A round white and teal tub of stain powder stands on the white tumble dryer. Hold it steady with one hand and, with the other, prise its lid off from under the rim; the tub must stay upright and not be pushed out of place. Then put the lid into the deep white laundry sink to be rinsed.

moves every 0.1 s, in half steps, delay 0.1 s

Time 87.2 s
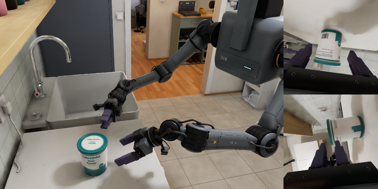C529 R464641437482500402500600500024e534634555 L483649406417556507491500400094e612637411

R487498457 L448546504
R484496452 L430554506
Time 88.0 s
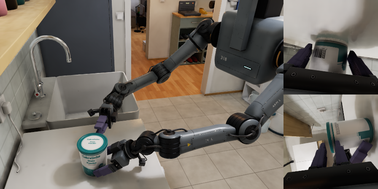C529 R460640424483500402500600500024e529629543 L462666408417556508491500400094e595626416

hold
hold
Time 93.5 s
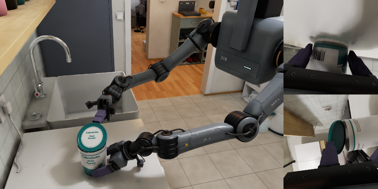C529 R460628422483499402500600500000e528627542 L461667408417555508491500400092e594624416

R501514508
R503516512
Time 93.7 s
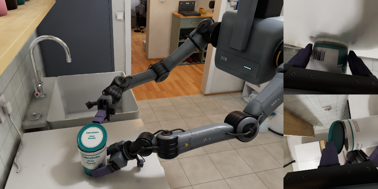C529 R460629422483499402500600499006e528627543 L461667408417555507491500400092e594624416

R504518514
R504520518
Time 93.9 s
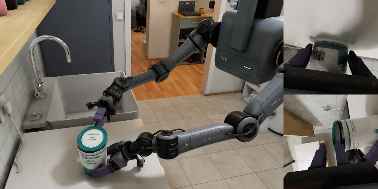C529 R461630424483500402500600500026e528628544 L461667408417555507491500400092e594624416

R503524522
R502534520
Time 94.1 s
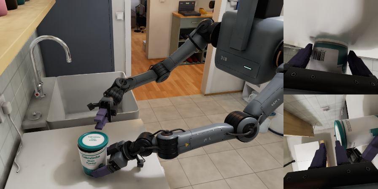C529 R461633426483500402500600500026e529629545 L461667408417555507491500400092e594625416

R504534514
hold
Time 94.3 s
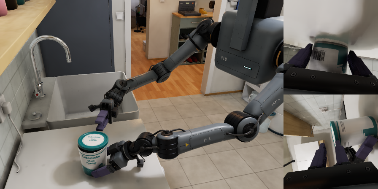C529 R461637428483500402500600500026e530630547 L461667408417555507491500400092e594625416

R500504502
hold
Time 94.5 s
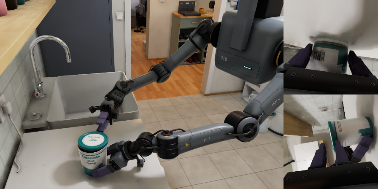C529 R461638428483499402500600499026e530631547 L461667408417555507491500400092e594624416

hold
R500512496488500501500
R497520490478500503500
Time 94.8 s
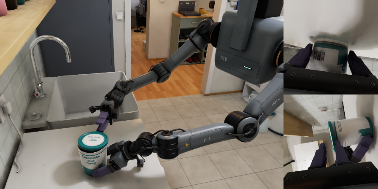C529 R461638428483499402500600499026e530631547 L461667408417555507491500400092e594625416

R497514476484500502500
R494500466
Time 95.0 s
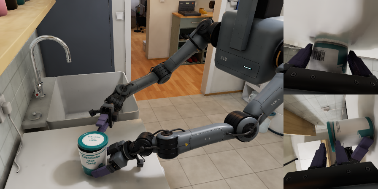C529 R461640427483491402499600491026e531631544 L461667408417555508491500400092e594625416

R495496470
R498498484
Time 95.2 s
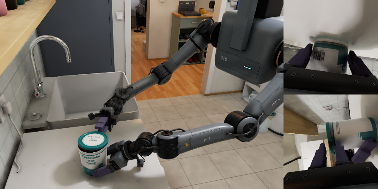C529 R460640424483488402498599489026e531630540 L461667408417555508491500400092e594624416

R497498494
hold
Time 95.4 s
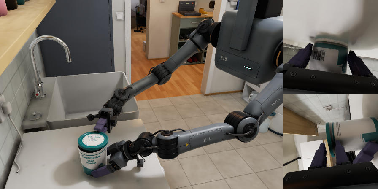C529 R460640422483489402498599489026e530629538 L461667408417555508491500400092e594625416

R500500500
R502502500500502500474
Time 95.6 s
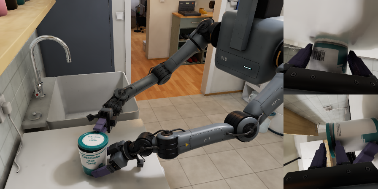C529 R460640421483489402498599489026e530628538 L461667408417555508491500400092e594624416

hold
R500500500500500500500
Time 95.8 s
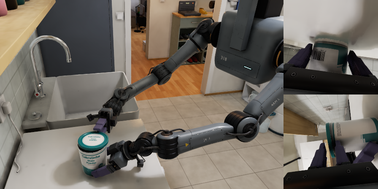C529 R460640421482489402498599489026e530629538 L461667408417555508491500400092e594625416

hold
hold
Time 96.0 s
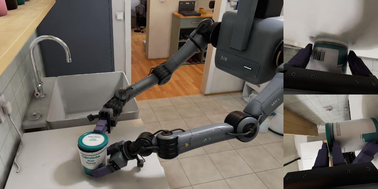C529 R460640421482489402498599489009e530629538 L461667408417555508491500400092e594624416

hold
hold
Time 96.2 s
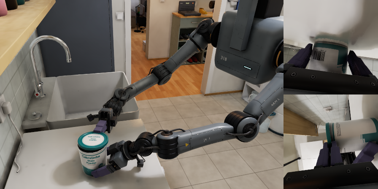C529 R460640421482489402498599489008e530629538 L461667408417555508491500400092e594625416

R500492500
R500484500
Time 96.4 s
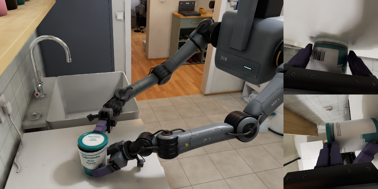C529 R460640421482489402498599489008e530629538 L461667408417555508491500400092e594624416

R500480500504500500500
R500478500508500499500
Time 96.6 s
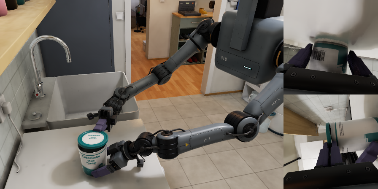C529 R460638421482489402498599489008e530629538 L461667408417555508491500400092e594624416

R500474502510500499500
R500468502510500499500
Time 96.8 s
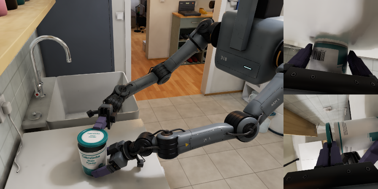C529 R460635422482493402499600493008e530629540 L461667408417555508491500400092e594624416

R500464500510500499500
R500464500508500499500
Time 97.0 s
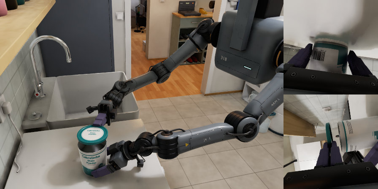C529 R460632422482497402499600497008e529628541 L461667408417555508491500400092e594624416

R500478500
hold
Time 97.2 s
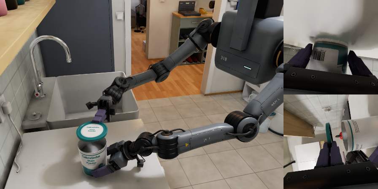C529 R460628422482499402499600499008e528627543 L461667408417555508491500400092e594625416

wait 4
R500498498
hold
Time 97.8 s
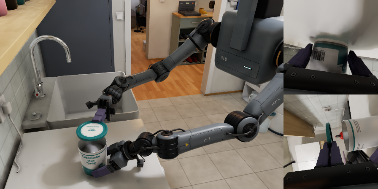C529 R460628422482499402500600499008e528627543 L461667408417555508491500400092e594624416

R500500500502500500500
hold
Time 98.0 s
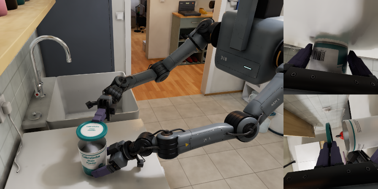C529 R460628421482499402500600499008e528627542 L461667408417555508491500400092e594624416

hold
R501498522500502500500 L500500500500500500510
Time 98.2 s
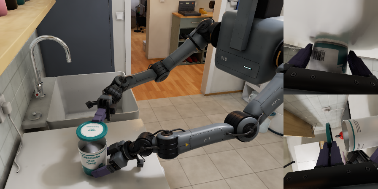C529 R460628422482500402500600500008e527627543 L461667408417555508491500400092e594624416

R503496546500506500500
R505498574500510500500 L500498502
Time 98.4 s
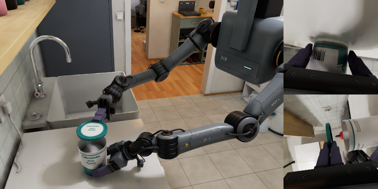C529 R460627423481500402500600500008e528628544 L461667408417555508491500400092e594625416

R509498592500512500500
R510498602500512500500e540532582
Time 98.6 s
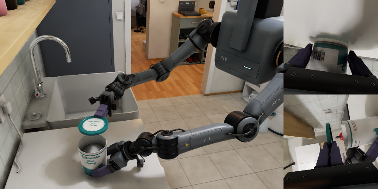C529 R460627431477500403500600500008e531631552 L461666408417555508491500400094e594625416

R508498602500512500500
R508502600500512498500 L512494499
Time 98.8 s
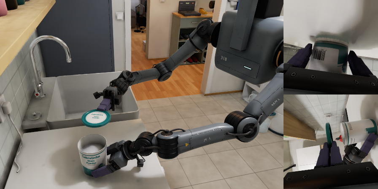C529 R462627443472501404500600501008e535635561 L461666408417555508491500400094e594625416

R508502600502512498500 L526484499
R510504600502512500500 L550468496
